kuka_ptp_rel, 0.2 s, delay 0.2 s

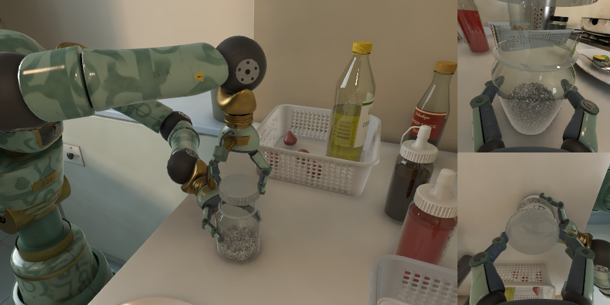R joints 111 -2 -108 42 114 -91 -143, 511 14 129, 0 0 -100, -100 -7 0, 53, tips 0 -34 96, 0 30 97. L joints 46 34 -59 107 -4 -34 146, 509 14 47, 85 -49 -17, -50 -87 0, 63, tips 0 36 96, 0 -37 97. Torso joints 356. Camera 657 -338 392, -36 80 -48, 91 40 -2

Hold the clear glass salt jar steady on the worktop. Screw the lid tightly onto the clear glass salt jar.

R: GRIP(38.3)
L: GRIP(47.7)
